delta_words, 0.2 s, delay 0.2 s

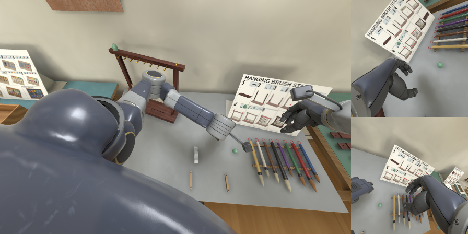R 358 335 183, -1 100 0, 55 1 83, 28, tips 15 25 125, 24 68 126, 6 68 126, -10 40 66, -22 39 60. L 232 539 242, -1 100 0, -72 -1 -69, 47, tips 15 -16 124, 24 -78 125, 6 -78 125, -10 -40 66, -21 -39 60. Base. Head 34 57. Camera 675, 0 84 54, 100 0 0

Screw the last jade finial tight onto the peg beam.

R right 0t500500500i500500500m500500500r500500500l500500500 L right 73 down 49 near 39 ccw 2 close 1t500500500i500500500m500500500r500500500l500500500 B500500500
